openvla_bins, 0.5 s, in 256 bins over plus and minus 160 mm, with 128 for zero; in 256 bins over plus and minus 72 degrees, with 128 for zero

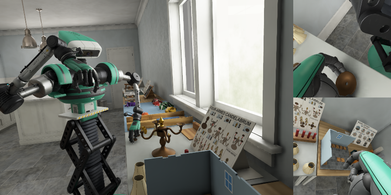R -237 -25 752, 8 98 16, 92 -1 -39, 40, tips 15 9 117, 15 85 118, 6 43 74, -10 40 66, -22 39 59. L -96 313 1413, 8 98 16, 30 -18 94, 48, tips 14 -14 124, 24 -77 125, 6 -77 125, -10 -40 61, -21 -40 55. Base. Camera 538, -8 -98 -16

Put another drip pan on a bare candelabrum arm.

128 128 128 128 128 128 108 128 128 128 128 128 128 128 128 128 128 128 128 128 128 128 127 108 122 128 128 128 89 128 128 128 128 128 128 128 128 128 128 127 126 127 128 126 128 128 128
